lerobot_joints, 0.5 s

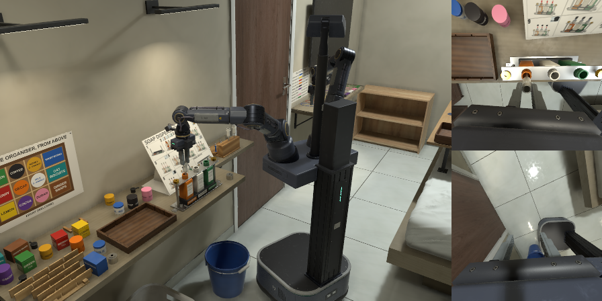R joints 34 15 8 95 -22 63 70, 401 -439 197, 0 0 -100, -100 -4 0, 55. L joints -52 -43 -87 70 -58 91 -37, 112 701 221, 0 0 -100, 25 -97 0, 19. Torso joints 580. Base. Camera -1305 1409 982, 76 -50 -41, -56 -83 -2
{"right_j1.pos": 33.7, "right_j2.pos": 15.1, "right_j3.pos": 8.2, "right_j4.pos": 94.5, "right_j5.pos": -22.3, "right_j6.pos": 63.2, "right_j7.pos": 70.4, "right_grip.pos": 50, "left_j1.pos": -51.8, "left_j2.pos": -43.1, "left_j3.pos": -86.6, "left_j4.pos": 70.4, "left_j5.pos": -58.1, "left_j6.pos": 91.0, "left_j7.pos": -37.0, "left_grip.pos": 17, "t1.pos": 579.8, "forward.pos": 0.0, "left.pos": 0.0, "turn_left.pos": 0.0}

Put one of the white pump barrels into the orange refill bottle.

{"right_j1.pos": 33.7, "right_j2.pos": 15.1, "right_j3.pos": 8.2, "right_j4.pos": 94.5, "right_j5.pos": -22.3, "right_j6.pos": 63.2, "right_j7.pos": 70.4, "right_grip.pos": 50, "left_j1.pos": -52.3, "left_j2.pos": -43.2, "left_j3.pos": -86.9, "left_j4.pos": 70.9, "left_j5.pos": -58.4, "left_j6.pos": 90.1, "left_j7.pos": -36.3, "left_grip.pos": 0, "t1.pos": 579.8, "forward.pos": 0.1, "left.pos": 0.0, "turn_left.pos": 0.0}
